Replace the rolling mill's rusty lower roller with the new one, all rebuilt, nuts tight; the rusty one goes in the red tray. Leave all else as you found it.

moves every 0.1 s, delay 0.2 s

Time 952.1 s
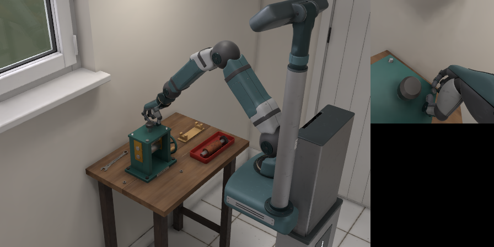C531 R462771697501600501430500571010t518529606i519566608m507544574e533661631

R488501498500499500500
R492501495500498500500
R493500494500498500500
R491500492500498500500
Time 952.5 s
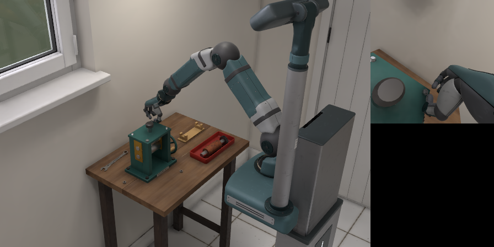C531 R462771702500600500431500573010t517529606i518565608m507544574e532664633

R490500492
R490499493500498501500t507501499
R490499492
R494499491t512503498
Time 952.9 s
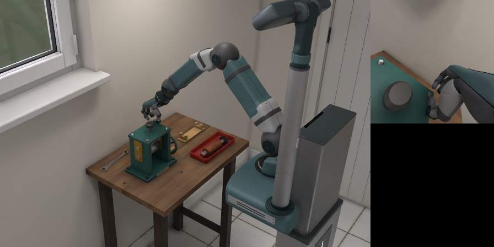C531 R460771699500600500430500571011t509528607i518565608m507544574e531664632

R504500495t508503498
R512500503500501500500t501501500
R513500509500502500500t499499500
R507501507t497499500
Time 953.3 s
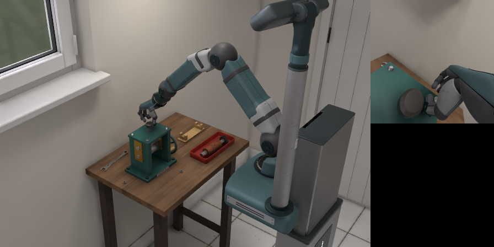C531 R457771695500600500428500570009t519530606i518565608m507544574e530663630

R503501503
R501500501500500500500t499500500
hold
R499500499
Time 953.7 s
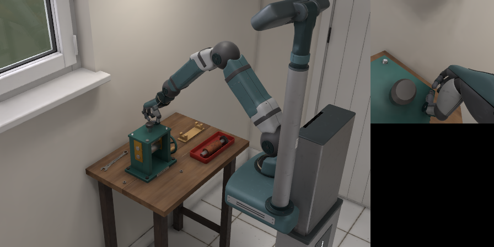C531 R461771698500600500430500571010t518529606i518565608m507544574e532663632

hold
hold
hold
R500487500t500498500i500502500
R499474498
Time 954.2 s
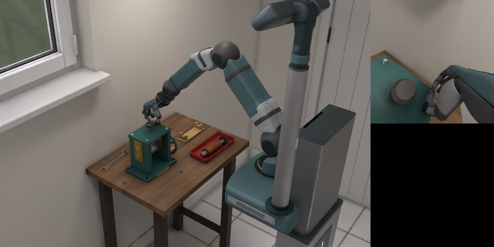C531 R461771698500600500430500571010t518530606i518565608m507544574e532663632

R493465488500498500500
R486464477500495500500
R479474466500493500500
R475486458500491500500
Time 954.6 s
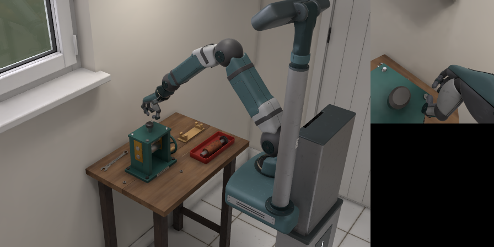C531 R460762696500600500429500570012t518528606i518566608m507544574e534658628

R472496453500490500500
R472501452500490500500
R471505452499490500500
R471507452499490500500
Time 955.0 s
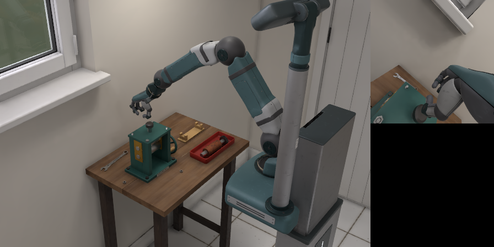C531 R450754679500600501421499561012t518528606i518566608m507544574e534654619

R472513453500490500500
R475521458500491500500
R483535470500494500500
R490547483
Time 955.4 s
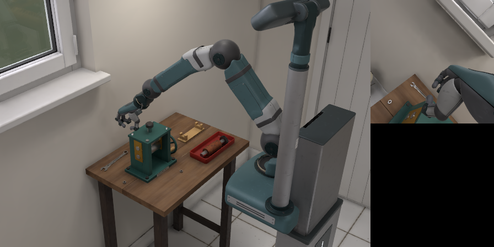C531 R438758659500600500412500548012t518528606i518566608m507544574e529655613

R496553492499499500500
R499554497
R499554499500500501500
R500554500
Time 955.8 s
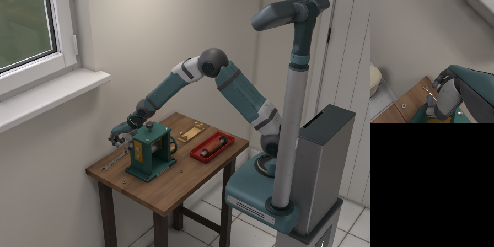C531 R433776651501600500410501543012t518528606i518566608m507544574e519663614

R500553500
R500550500
R500540500
R501528500
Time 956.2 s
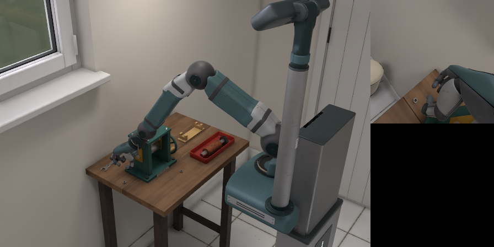C531 R433800651500600500410500543012t518528606i518566608m507544574e509677619

R501514500
hold
hold
hold
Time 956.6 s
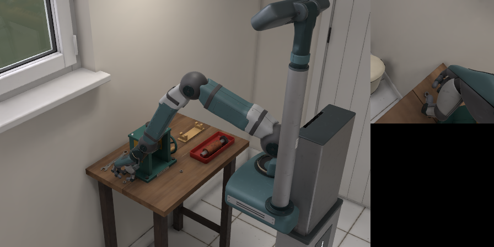C531 R433813651500600500410500543012t518528606i518566608m507544574e505687621

hold
R500505500
R500510500
R500512501
R501510501
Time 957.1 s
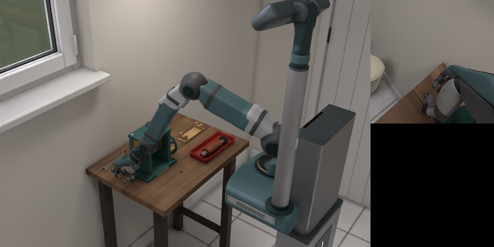C531 R433813651500600500410500543012t518528606i518566608m507544574e504687621

R501506500
hold
hold
Rt500505500i500495500
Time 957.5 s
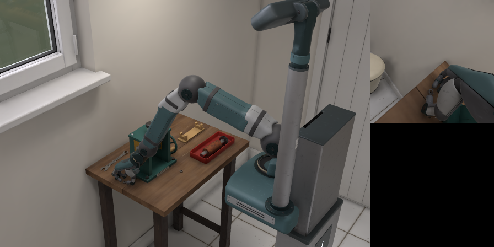C531 R433817651500600500410500543012t518528606i518566608m507544574e503690622

hold
hold
Ri501495500
Rt500501500
Rt500501500i501496500
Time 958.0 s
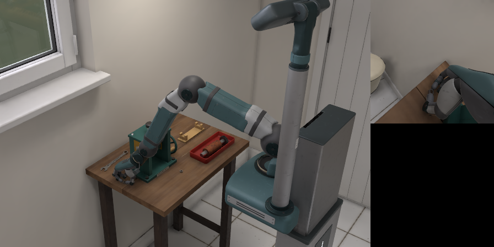C531 R433818651500600500410500543006t518532606i518562607m507544574e503690622

Rt500503500i500496500
Rt500500499i500499500
Rt500502498i500498498m500500497
Ri500497498
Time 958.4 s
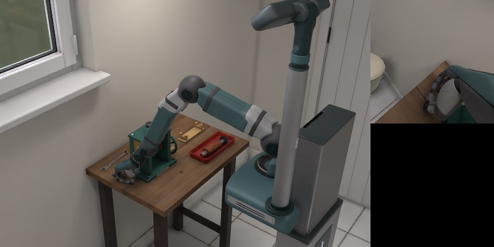C531 R433817651500600500410500543003t518533606i519558608m507544574e503690622

Rt501504499i501496499m500500497
Rm500500497
Rm500500497
Ri500496498m500500497
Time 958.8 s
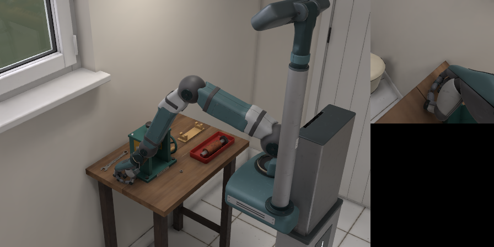C531 R433818651500600500410500543002t518534606i518558607m507544571e503690622

Rt500504498m500500497
R500500500
R500495500m500500497
R500488500
